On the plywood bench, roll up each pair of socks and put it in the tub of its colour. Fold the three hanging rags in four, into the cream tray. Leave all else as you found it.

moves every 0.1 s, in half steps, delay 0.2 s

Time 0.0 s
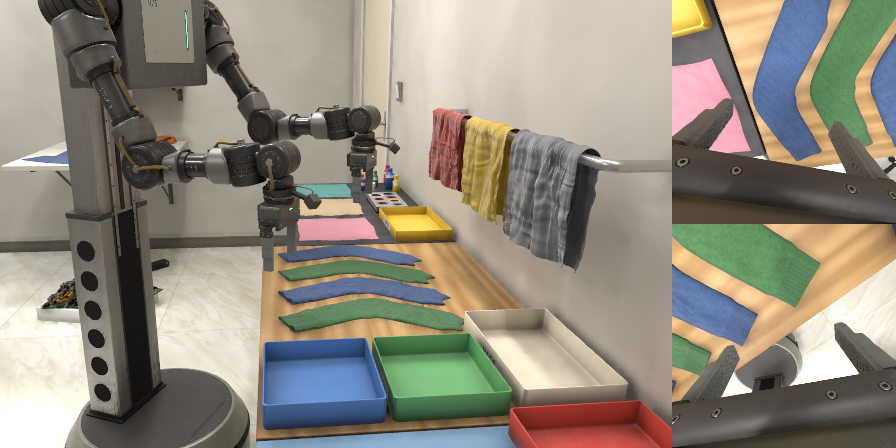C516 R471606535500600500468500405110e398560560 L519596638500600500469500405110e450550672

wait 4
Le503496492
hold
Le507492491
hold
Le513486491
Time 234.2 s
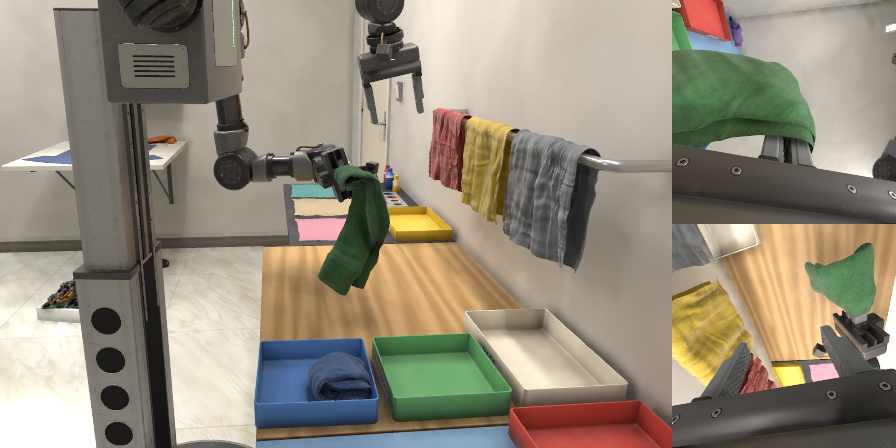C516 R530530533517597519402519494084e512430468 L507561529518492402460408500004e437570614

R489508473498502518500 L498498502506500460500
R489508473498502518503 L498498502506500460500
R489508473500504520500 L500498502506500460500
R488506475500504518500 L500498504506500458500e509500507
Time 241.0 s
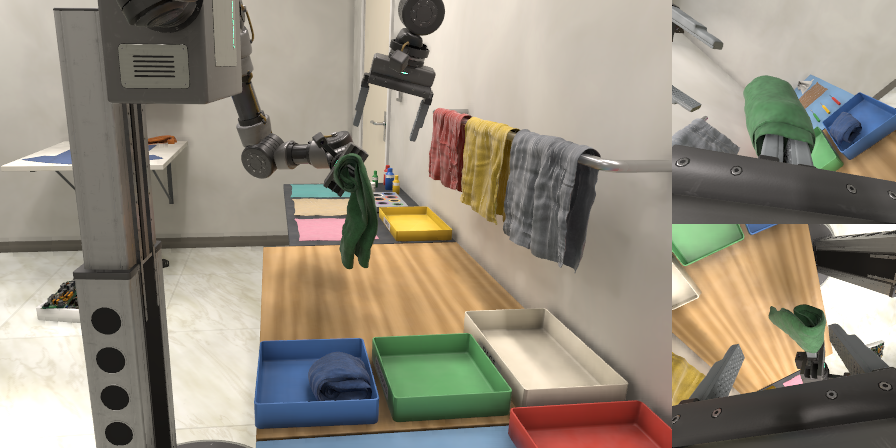C516 R522535515476595518403475501098e513439452 L506560532502499400452588498004e452565632

L500500500504502456500e510496505
L498500500504502456500
L498500500506502456500
L500500500506502456500
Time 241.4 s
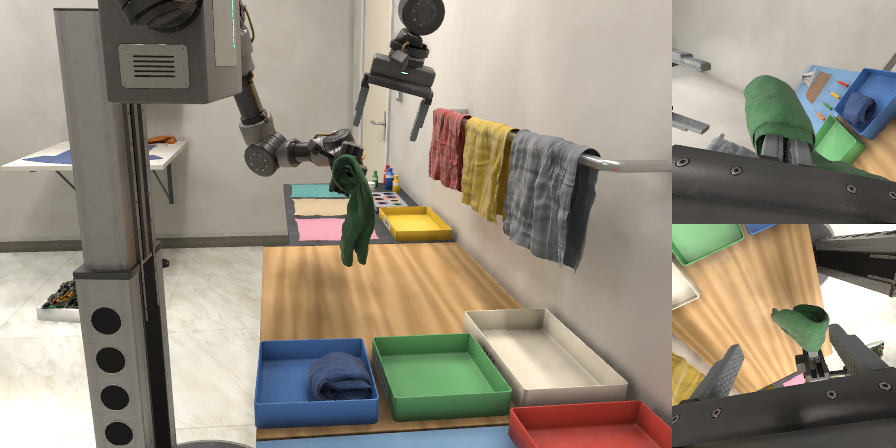C516 R522535516476595518403475501098e513439452 L506560532500501400479598501004e453564634

L500502502504504456500
L500502502504504456500
L500502500504504456500
L500500500504504456500
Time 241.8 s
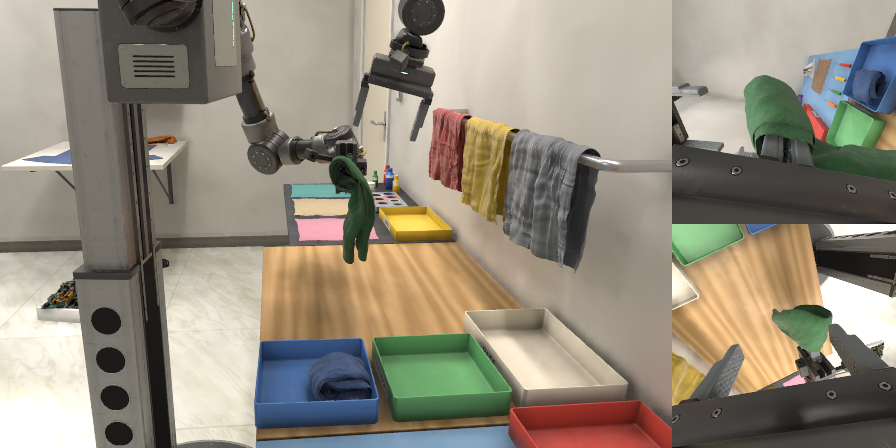C516 R522535515476595518403475501098e513439452 L506561532499505400508600505004e456563636

L498500500504504456500
L498500500504504456500
L498500500504506456500
L500500500502506456500
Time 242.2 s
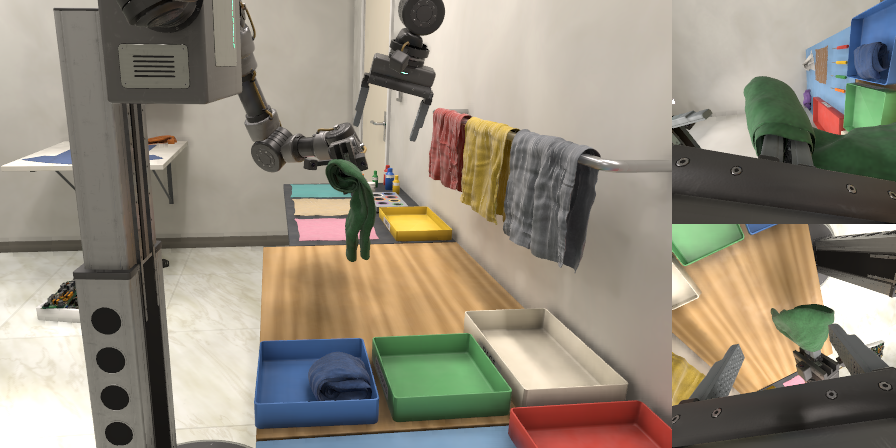C516 R522535515476595518403475501098e513439452 L506561532498508400536593507004e458562638

L500500500502506458500e506496503
L500502500500504458500
L500500500500504456500
L498502500500504456500
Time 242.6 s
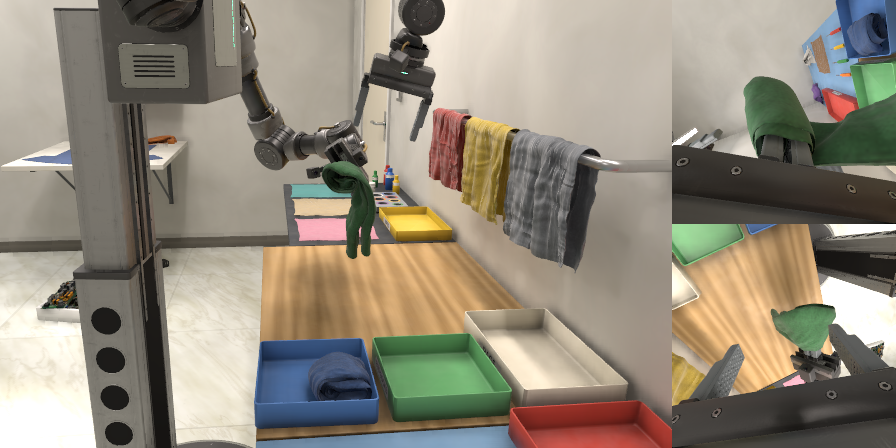C516 R522535516476595518403475501098e513439452 L506561532497510401561579506004e459561639

L500500500502506456500
L500500500502506458500
L502500500500506456500
L498500500500506458500
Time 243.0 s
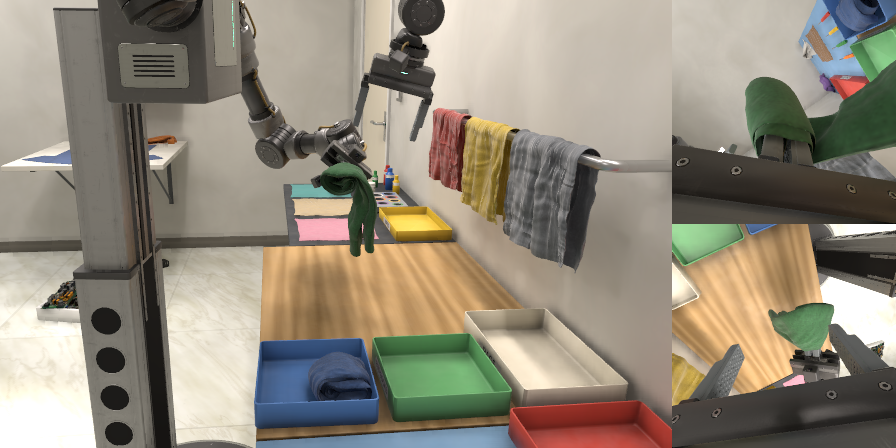C516 R522535516476595518403475501098e513439452 L506561532497511401582558504004e461559641

L498500500500506458500
L498500500500506456500
L500500502500506456500
L500500502500506456500
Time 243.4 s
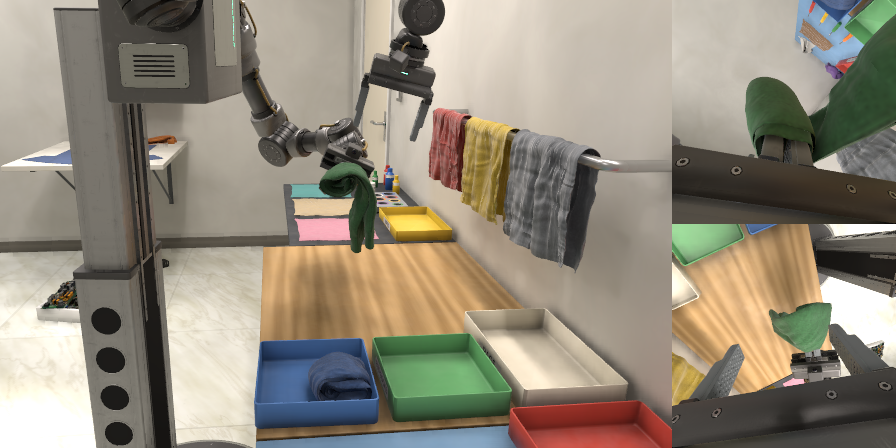C516 R522535515476595518403475501098e513439452 L505561532496512401595532501004e462558642

L502500500500506456500
L500500500500506456500
L498500500500506456500
L498500500500506456500e504498502
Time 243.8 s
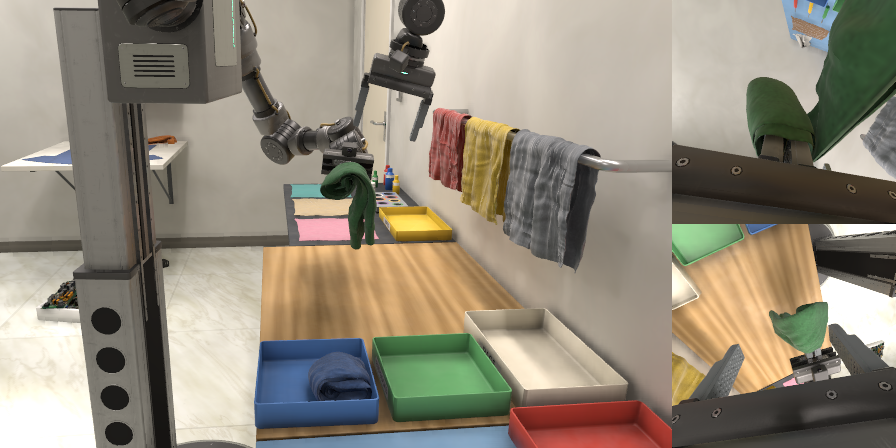C516 R522535516476595518403475501098e513439452 L506561532496513401600504497004e464557644

L500500500500506456500
L500500500500508458500
L500500500500508458500
L500500498500508458500e515486513
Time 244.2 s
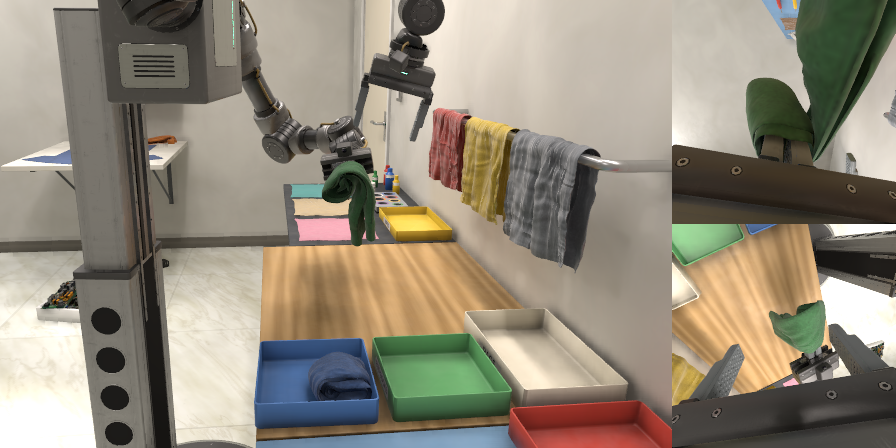C516 R522535515476595518403475501098e513439452 L506561532496514401597478493004e464557644

L500498498502506462500e544456544
L498498498501506468500e578418568
L500500502501504472500e602390572
L500502502499504474500e607380553
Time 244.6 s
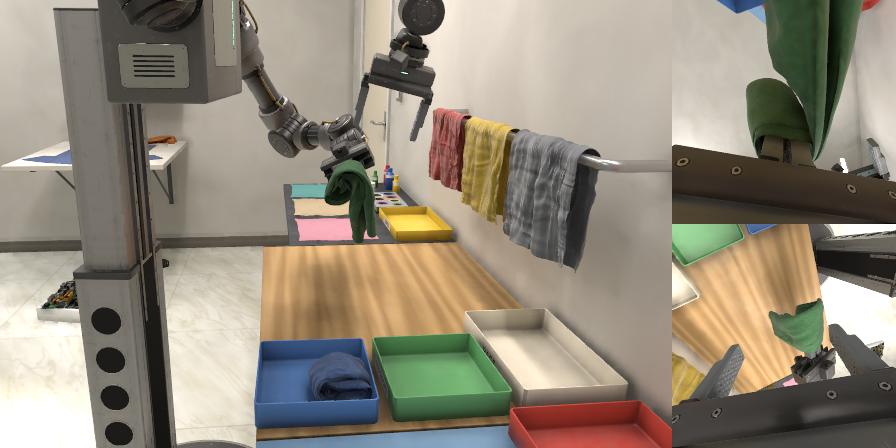C516 R522535515476595518403475501098e513439452 L505561531495516401587452488004e473549651

L500502502499504474500e612378527
L498500502501504474500e613376499
L498502502501504472500e611378473
L498502502501506472500e610378444
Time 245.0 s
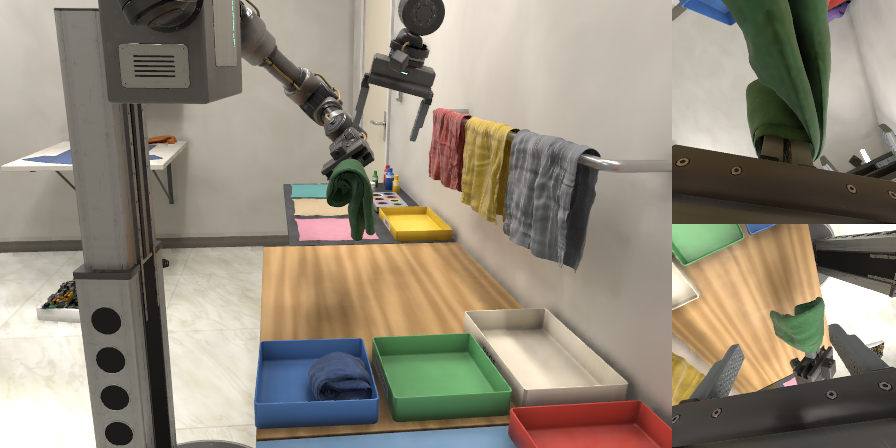C516 R522535516476595518403475501098e513439452 L505561531495516401577437486004e493526657

L498504502501506472500e607382414
L502502502501506474500e590398400
L504502502500504480500e558434421
hold
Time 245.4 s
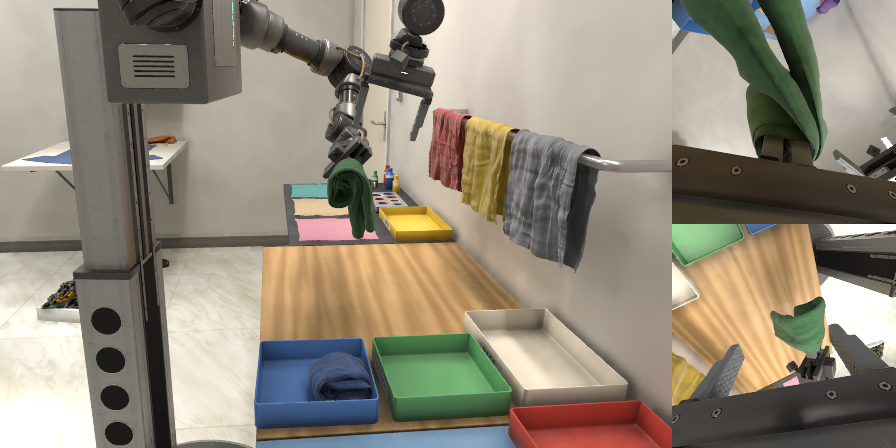C516 R522535516476595518403475501098e513439452 L505561532495517402565426484004e509509649

hold
hold
hold
hold
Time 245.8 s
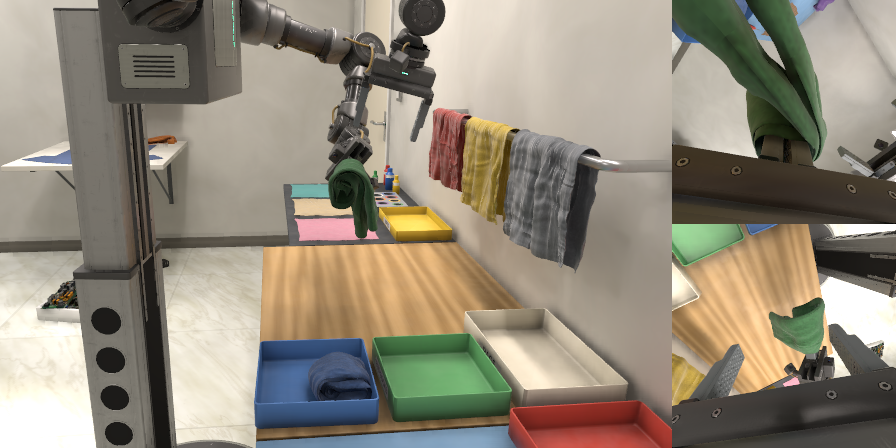C516 R522535515476595518403475501098e513439452 L506562532495517402560422483004e516500639

hold
hold
hold
hold
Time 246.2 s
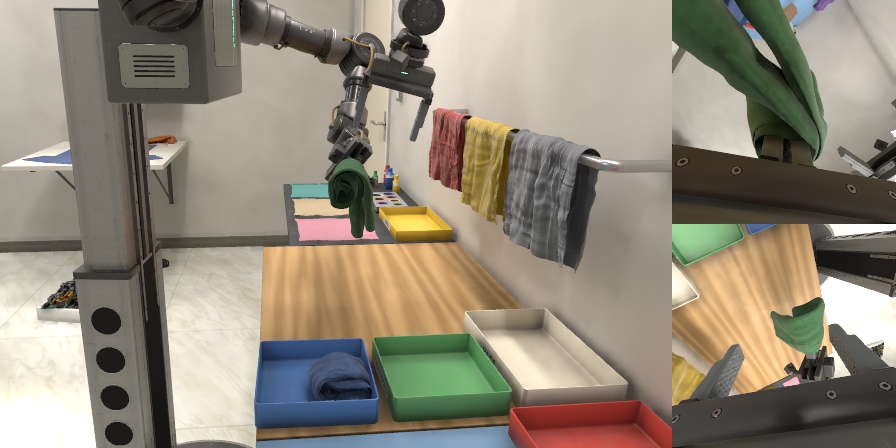C516 R522535515476595518403475501098e513439452 L506562532495517402560422483004e516501639

hold
hold
hold
R494506503500500502503
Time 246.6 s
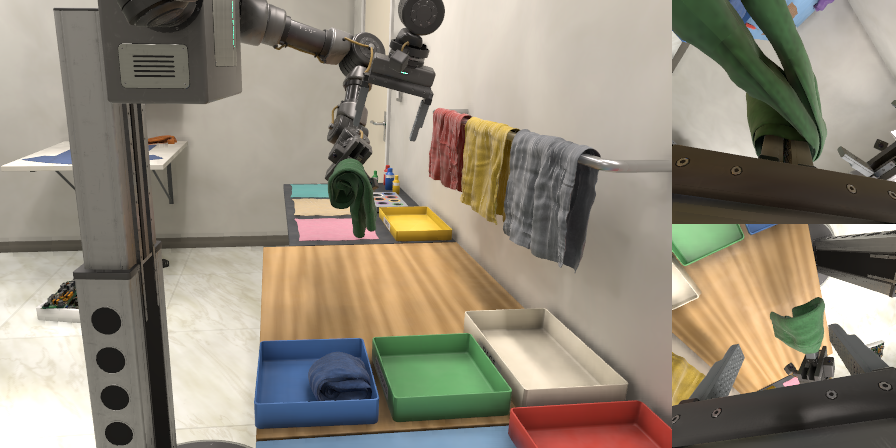C516 R522535516476595518403475501098e513439452 L506562532495517402560422483004e516501639

R487514509502500504506
R480526518501498506500
R476532524501498508500
R473538526499498510500
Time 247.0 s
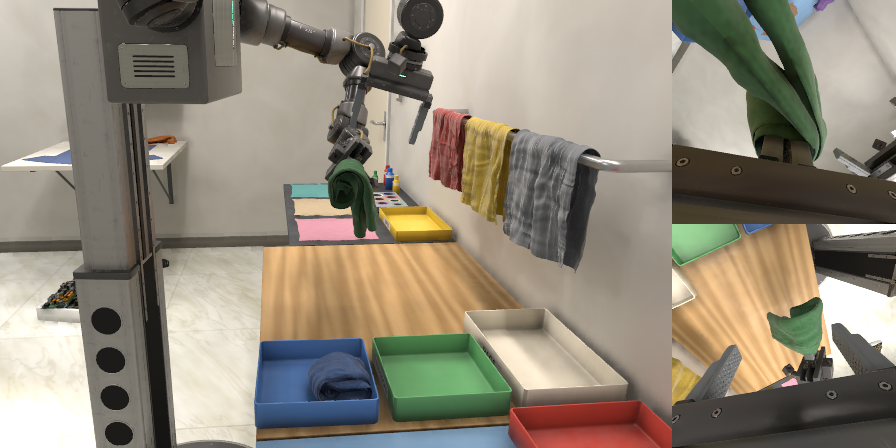C516 R520538517473595519404473500104e514441453 L506562532495517402560422483004e516501639

R474538524499498510505
R472542521501498508500e516530524
R474542520501498508500
R474544518501500508500
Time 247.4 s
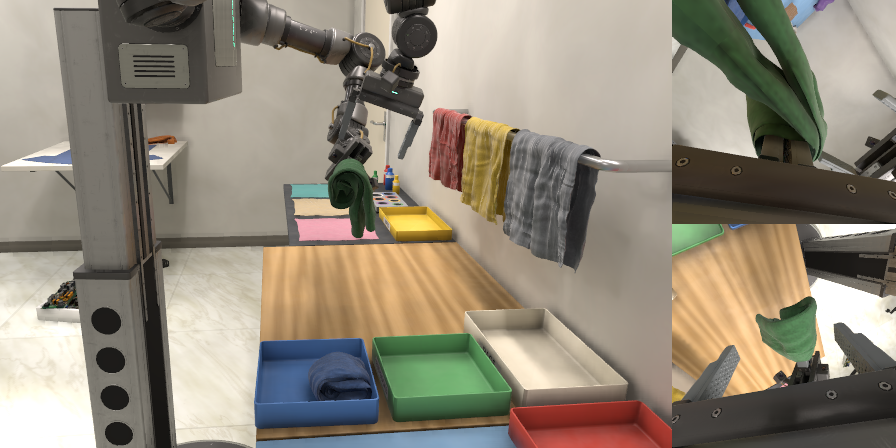C516 R515545522467593518406467499109e518447458 L506562532495517402560422483004e516501639

R476544516499500506500
R476544516
R478544516
R479546514
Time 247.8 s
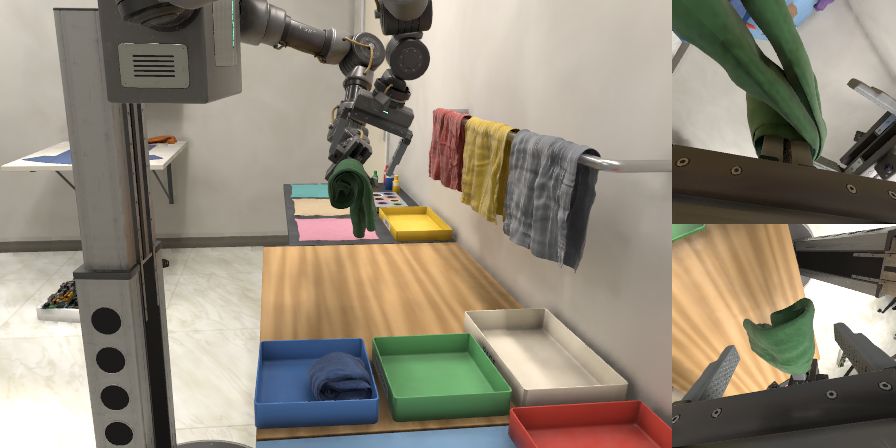C516 R510553525463591518407463499109e520454462 L506562532495517402560422483004e516501639

R481546512
R481550510
R483546508
R485540507
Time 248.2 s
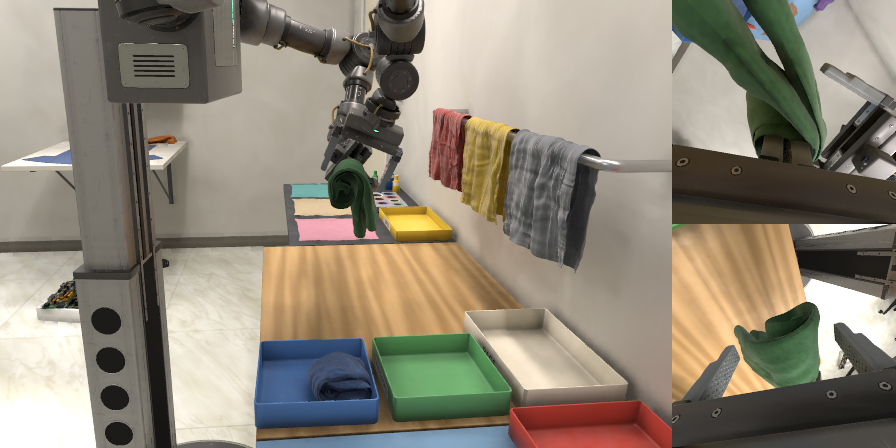C516 R507562528463591518407463499109e522461464 L506562532495517402560422483004e516501639

R489530505
R494516503
hold
hold
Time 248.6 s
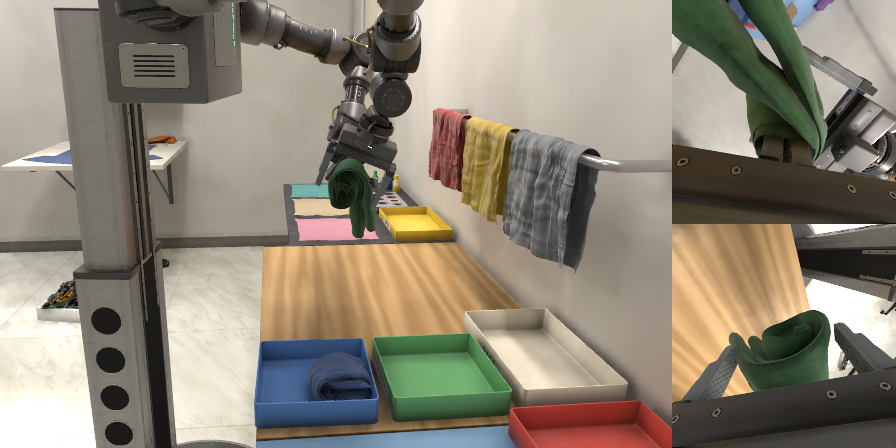C516 R504569529463591518407463499109e523467466 L506562532495517402560422483004e516501639

hold
hold
hold
hold
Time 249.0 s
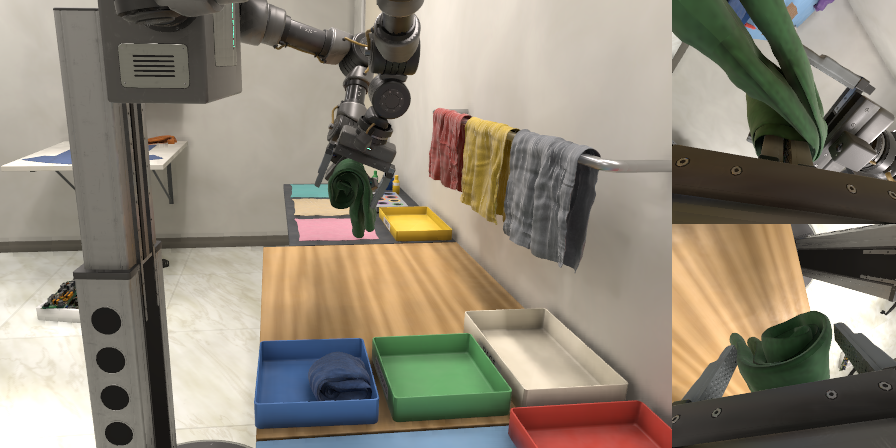C516 R504569529464591518407463499109e523467466 L506562532495517402560422483004e516501639

hold
hold
hold
hold
R498500500500500500483
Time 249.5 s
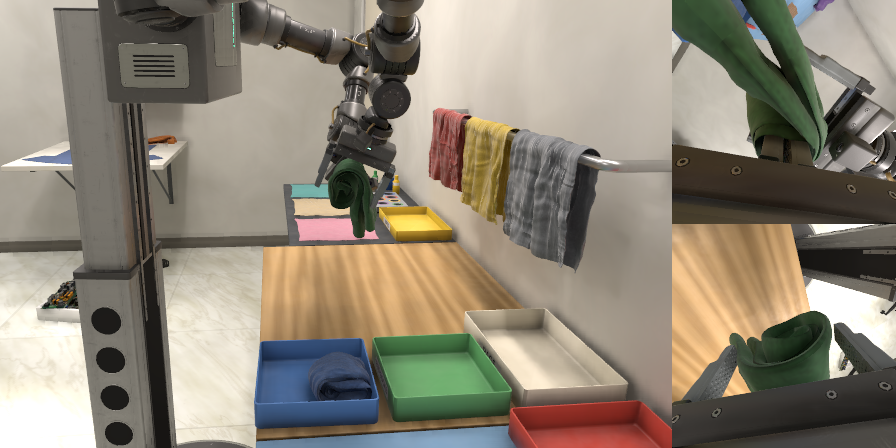C516 R504569529464591518407463499109e523467466 L506562532495517402560422483004e516501639

R496502500500500500464
R494502499
R494502499500500500460
R494502499500500500461
R494502501500500500460
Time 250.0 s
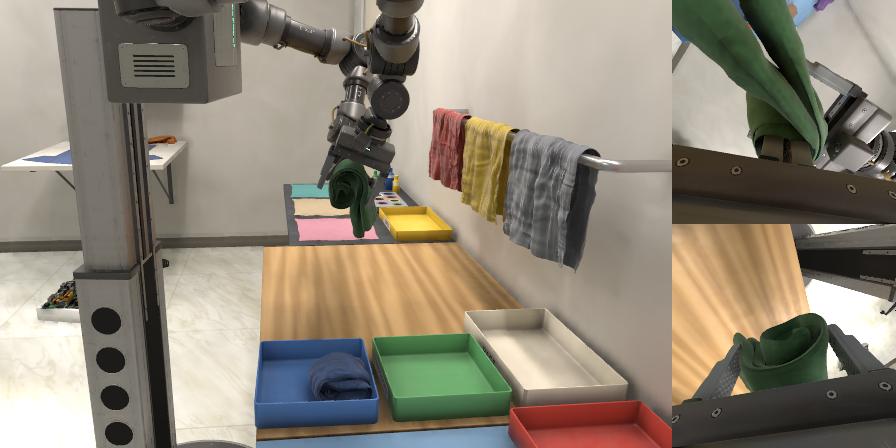C516 R504569529464591518407463499087e523467466 L506562532495517402560422483004e516501639

R494502501500500500490
R496502502500500500490
R498502500500500500497
R498500500
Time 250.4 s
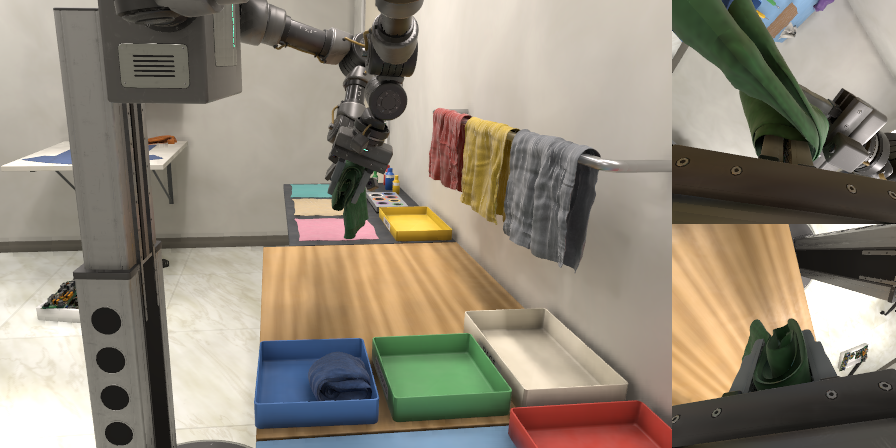C516 R503569529464591518407463499051e523467466 L506562532495517402560422483004e516501639

R498500500500500500490
R498500500500500500490
R500500500500500500490
R500500500500500500490
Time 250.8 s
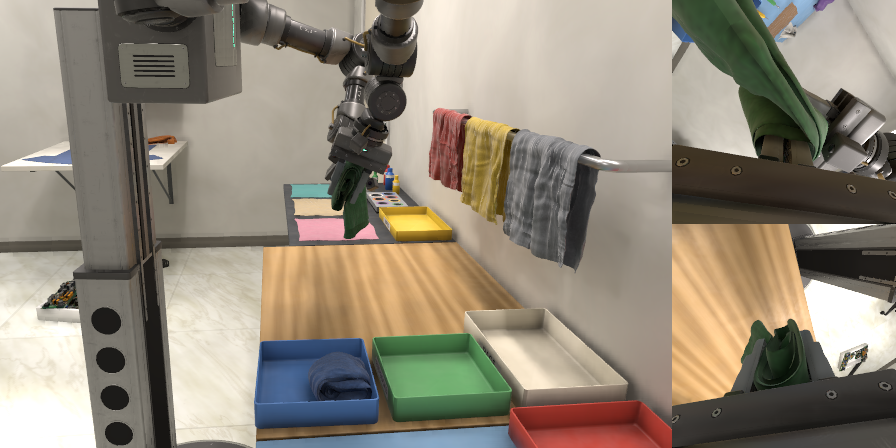C516 R502570529464591518407463499042e523468466 L506562532495517402560422483004e516501639

R500500500500500500490
R500498500500500500490
R500498500500500500490
R500498502500500500491
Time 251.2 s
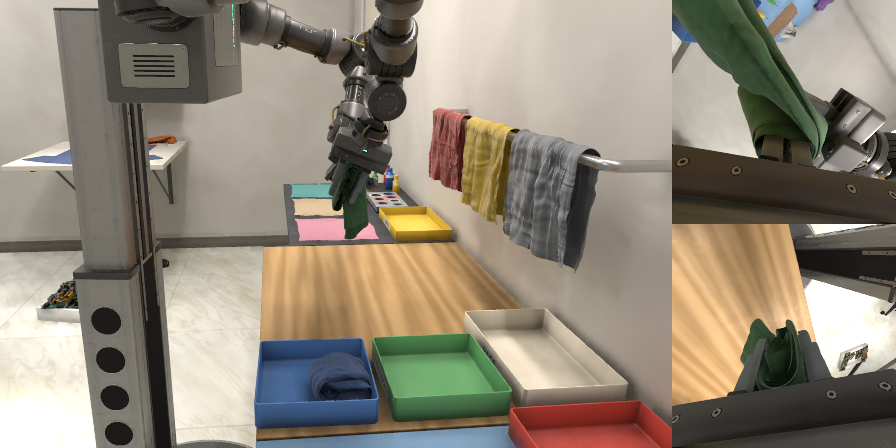C516 R502570529464591518407463499027e523468466 L506562532495517402560422483004e516501639

hold
hold
hold
hold
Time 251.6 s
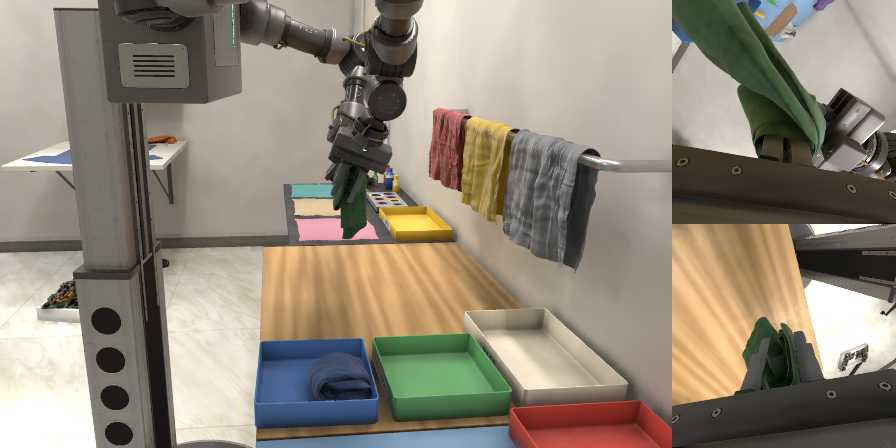C516 R502570529464591518407463499023e523467466 L506562532495517402560422483004e516500639

R500500502502500500490
R500500502502500500490
R498498502502498500490
R498498502500498500490
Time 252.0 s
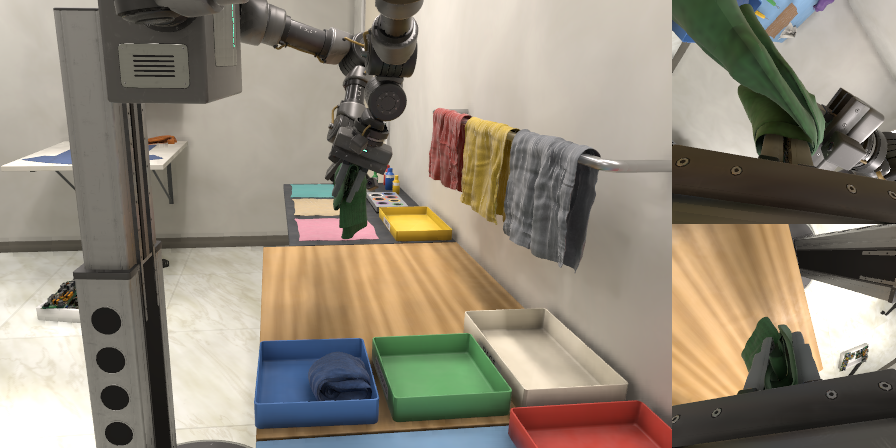C516 R502570528464591518407463499020e523468466 L506562532495517402560422483004e516500639

R500498502500500500490
hold
R500498504500500502491
R498498504500498502491
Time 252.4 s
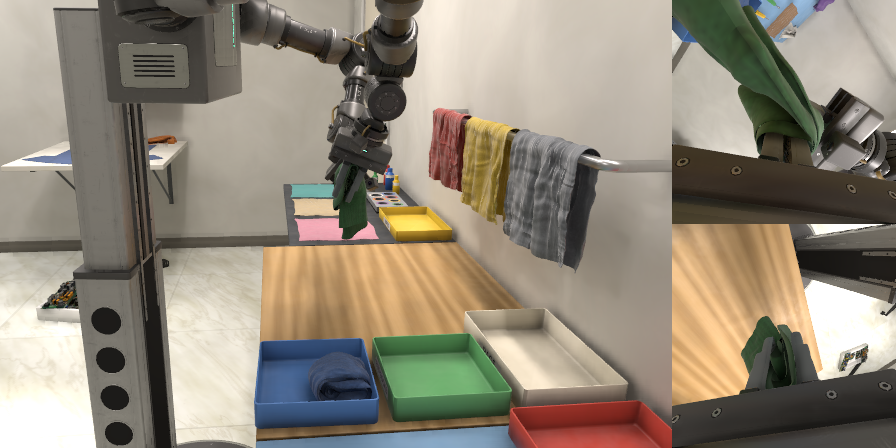C516 R502570528464591518407463499017e523468466 L506562532495517402560422483004e516500639

R500498504502498500491
R500500504502500500492
R500498504502500500492
R498498504500500500492
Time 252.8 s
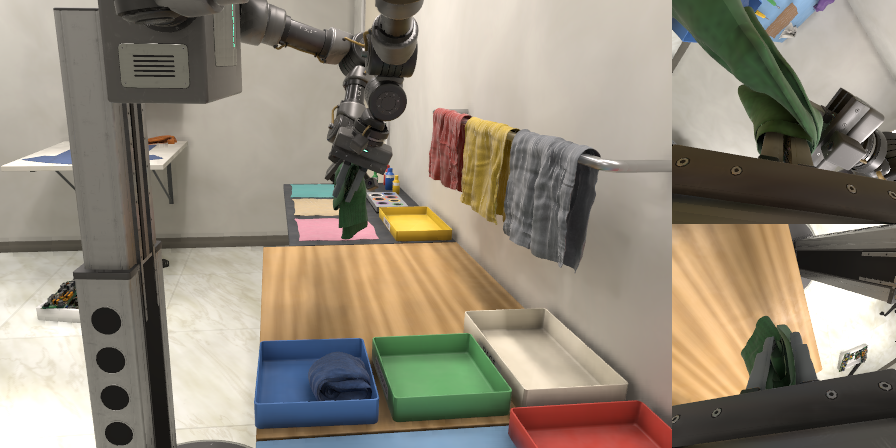C516 R502570528464591518407463498016e523468466 L506562532495517402560422483004e516500639

hold
hold
R500498504
hold
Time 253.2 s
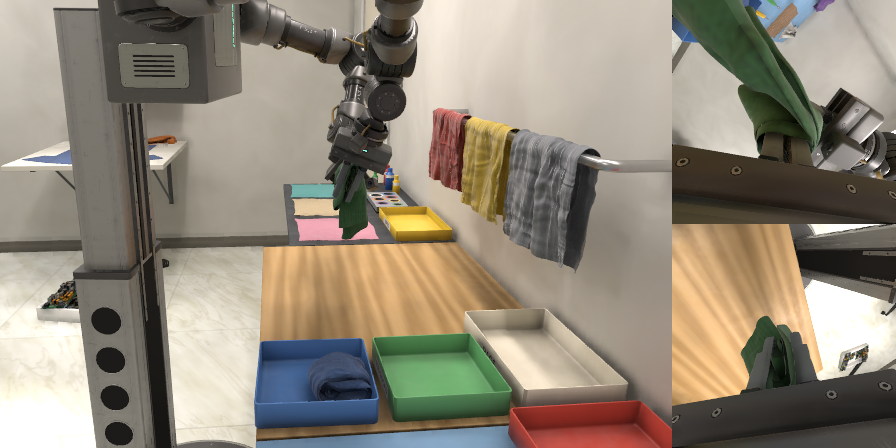C516 R502570528464592518407463499016e523468466 L506562532495517402560422483004e516500639

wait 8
L498500496500500500510
R498500502502498502500 L498500496500500500505
R498500500
L500500496500500498500
hold
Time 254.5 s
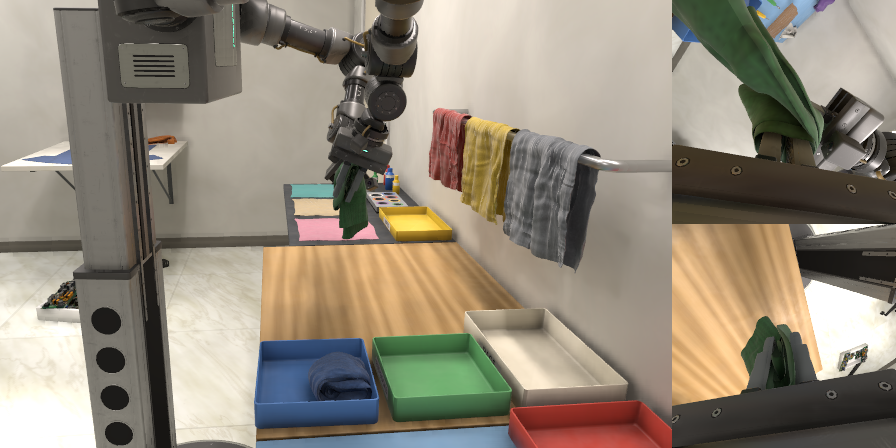C516 R502570528463591518407463498015e523468465 L506562532495517402561422483008e516500639

R498500500
R498500500
R498500498
R498500496
R498500496
R499500494
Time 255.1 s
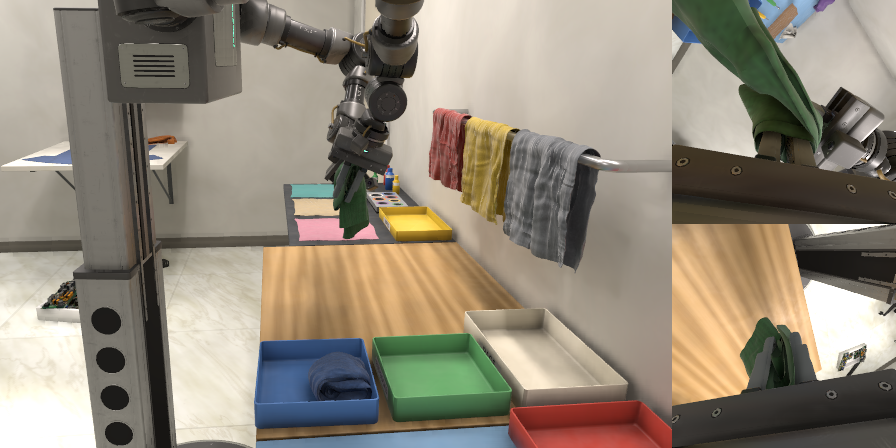C516 R502570528463591518407463498015e523468465 L506562532495518402560422483008e516500639

R499502492
R499502492
R497502490
R497502490
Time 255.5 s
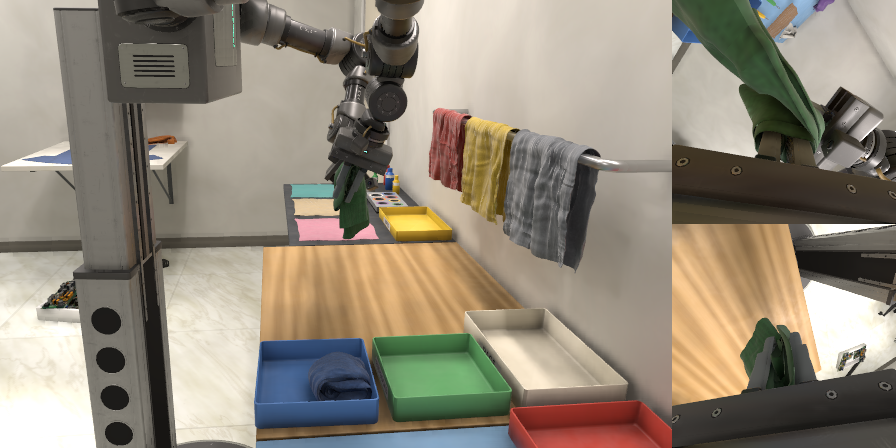C516 R502570527463591518407463497015e523468464 L506562532495517402560422483008e516501639

R499502488
hold
hold
hold
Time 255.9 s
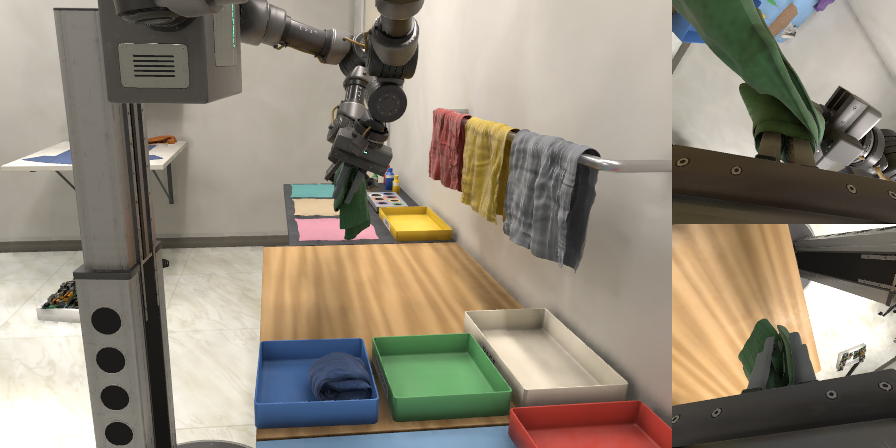C516 R502570526463591519407463497015e523468463 L506562531495517402560422483008e516501638

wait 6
R499502492 L499500506501498512500e495502514
L499500506501496526500e488512525
R499502490e498494498 L499500506501494534500e481518534
R499502490 L499498506501494536500e478520538
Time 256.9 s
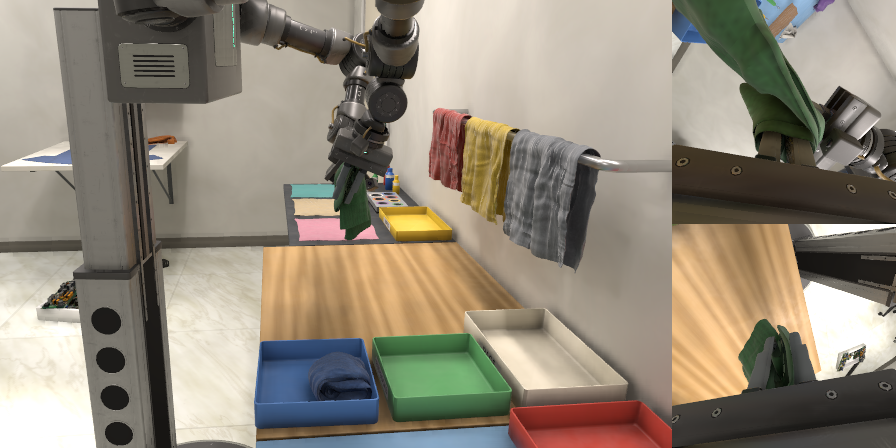C516 R502570525463591519407463497015e523468463 L506562531495518402564425483008e516502640

L499498506503494534500e476522536
R499502492 L499500506503494536500
R501502492 L500500504503494536500e477522530
R501502492 L500500502501494534500e477524526
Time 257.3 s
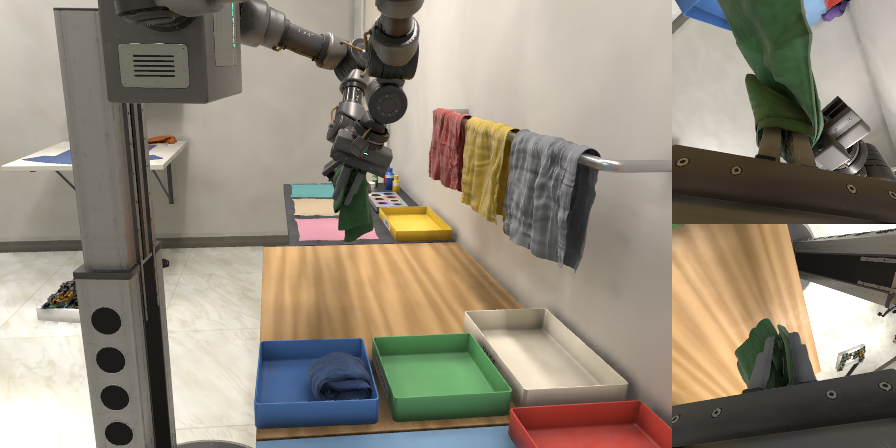C516 R502570524463591518407463497014e523467462 L506562531495518402580441485008e512506646

L500500502500496522500
R498500496 L500500502501498510500
R499500494 L500498502
hold
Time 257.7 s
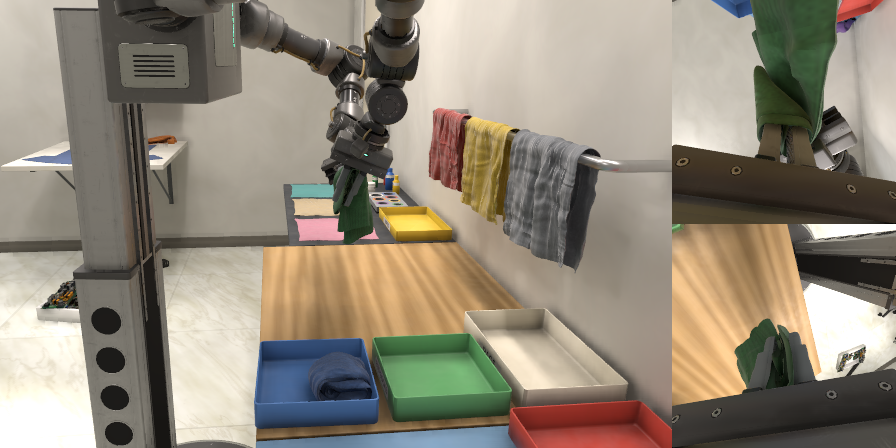C516 R502571523463591518407463497014e522467462 L506562532495517402589457488008e509509649

R500500496
hold
hold
hold
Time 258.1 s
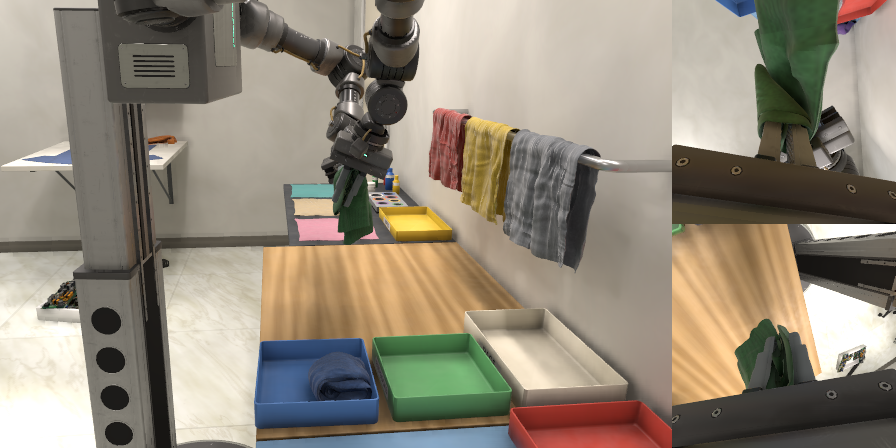C516 R502571523463591518407463497014e522467461 L506561532495518402590458487008e509508649

hold
hold
hold
hold
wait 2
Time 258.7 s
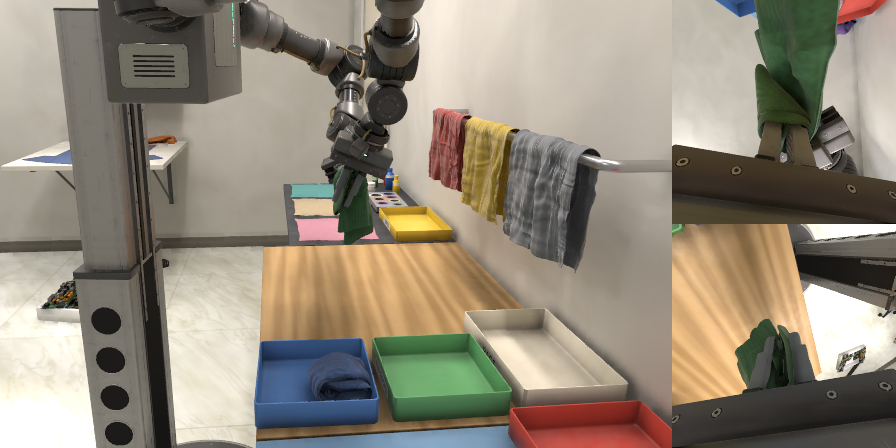C516 R502571523463591518407463497014e522467461 L506561532495518402590458487008e509508649

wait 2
R500500496498502500500
R499500494
R499502490
R499502488
R499502486
R500502484e498508478
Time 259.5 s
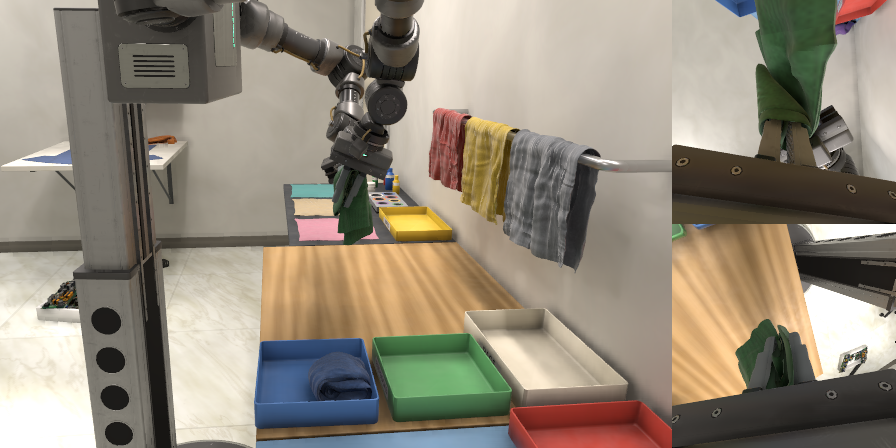C516 R502571521463591518407463499014e522467460 L506562532495518402590458487008e509508649

R498502482e497514474
R498502482e495520473
R498504482e496512478
R500504482
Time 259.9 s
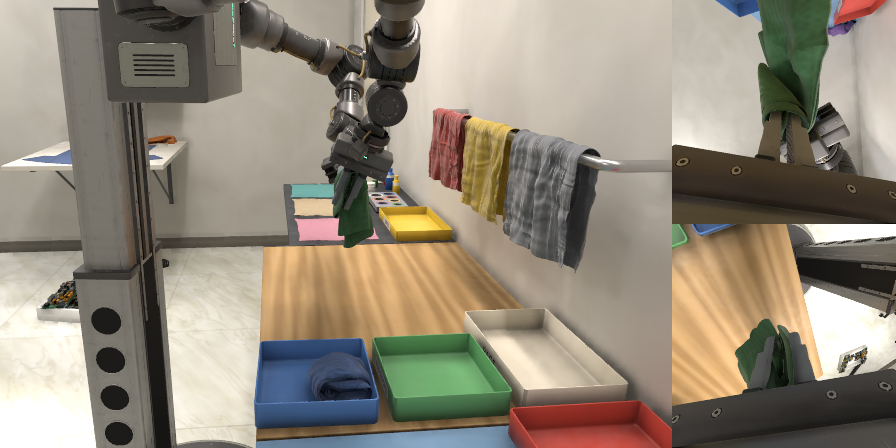C516 R502571518463591518407463499014e521469456 L506562532495518402590458487008e509508649

R500504478
R498504478
R498502476
R499504474
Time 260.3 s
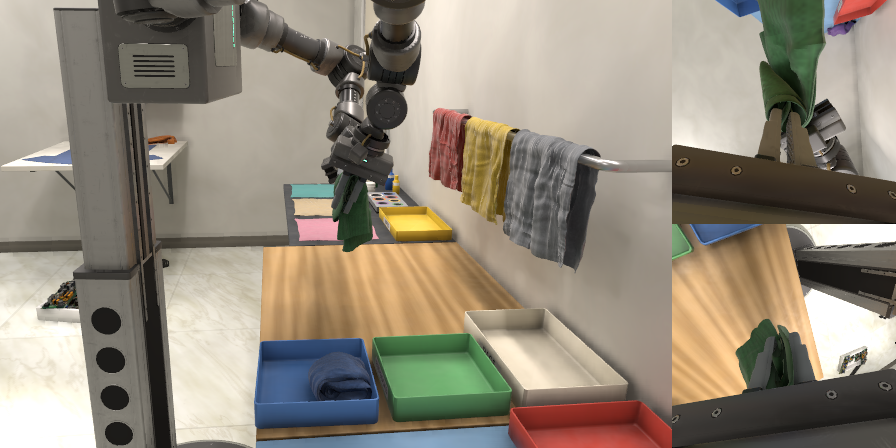C516 R502572514463591518407463499014e521470452 L506561532495518402590458487008e509508649

R499504472
R497504472e491510473
R499504474e491514469
R498504476e491516469
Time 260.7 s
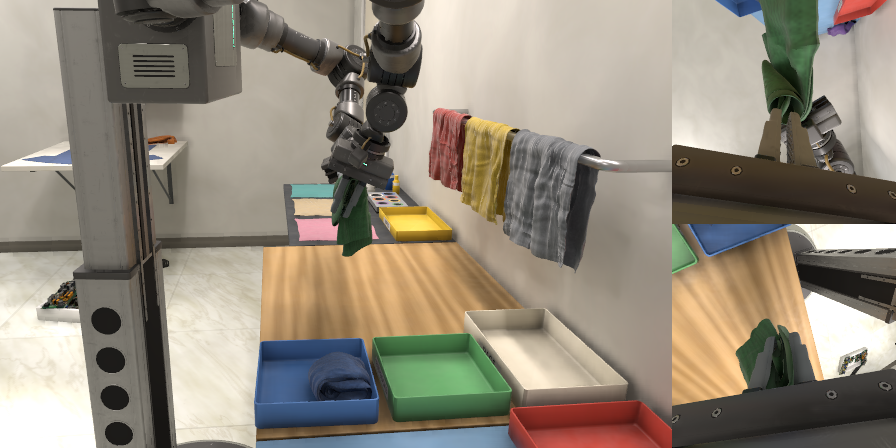C516 R501573509463591518407463499014e519471447 L506561532495518402590458487008e509508649

R498504478
R498502482
R499502490
hold
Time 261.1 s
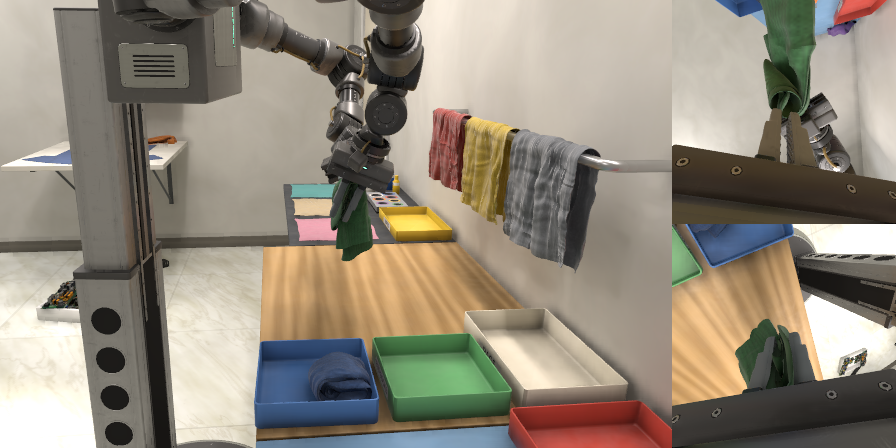C516 R501574505463591518407463499014e518473443 L506561532495518402590458487008e509508649

hold
hold
hold
hold
